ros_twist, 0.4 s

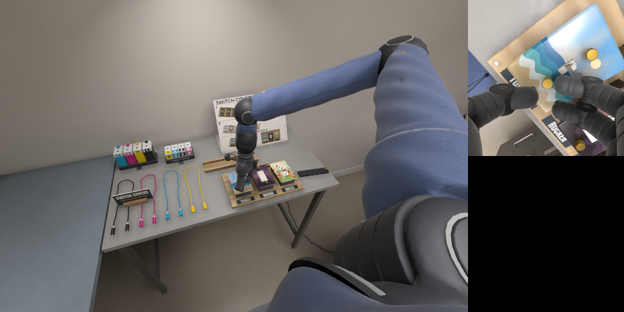R 577 -383 939, 0 0 -100, 60 -80 0, 15, tips 0 -20 159, 15 18 160, -15 18 160. Base. Head -32 43. Camera 126 -52 1635, 62 -38 -69, -53 -85 0

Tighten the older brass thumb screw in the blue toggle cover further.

twist: {linear: {x: -0.002, y: -0.005, z: -0.037}, angular: {x: 0.00, y: 0.00, z: 0.00}}
gripper: {position: 0.015}
thumb: {thumb_x: 0.000, thumb_y: 0.000, thumb_z: 0.000}
index: {index_x: 0.000, index_y: 0.000, index_z: 0.000}
middle: {middle_x: 0.000, middle_y: 0.000, middle_z: 0.000}
cmd_vel: {linear: {x: 0.000, y: 0.000}, angular: {z: 0.000}}
head: {pan: 0.00, tilt: 0.00}
